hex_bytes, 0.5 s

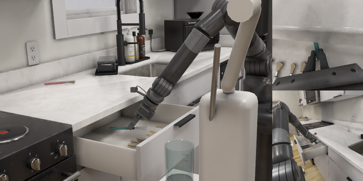R -43 526 1484, -61 78 13, 22 0 98, 14. Camera 574, -1 24 97, 100 4 0

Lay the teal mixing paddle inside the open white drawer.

7B78369898028367FFC1F
